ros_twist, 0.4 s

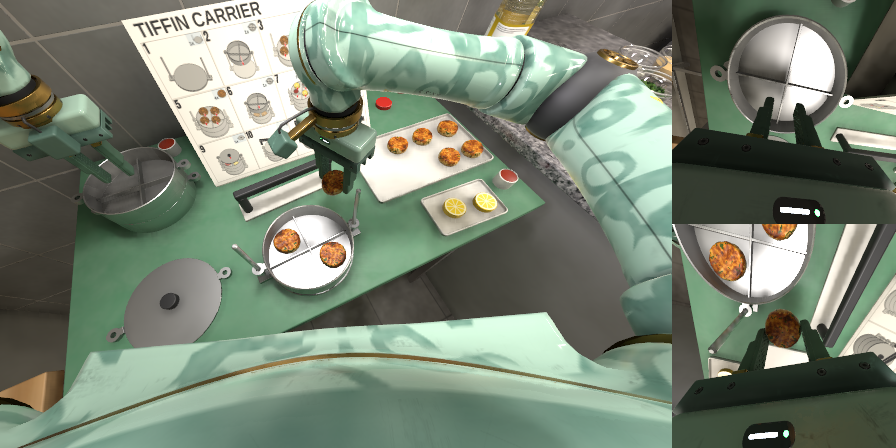R 422 -25 107, 0 -1 -100, 67 75 0, 45. L 464 378 115, 0 0 -100, 37 -93 0, 29. Base. Camera 158 -5 435, 46 -4 -89, -8 -100 0

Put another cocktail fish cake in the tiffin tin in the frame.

right_twist: {linear: {x: -0.107, y: 0.085, z: -0.043}, angular: {x: 0.02, y: 0.01, z: 0.66}}
right_gripper: {position: 0.043}
left_twist: {linear: {x: 0.000, y: 0.000, z: 0.000}, angular: {x: 0.00, y: 0.00, z: 0.00}}
left_gripper: {position: 0.029}
cmd_vel: {linear: {x: 0.000, y: 0.000}, angular: {z: 0.000}}
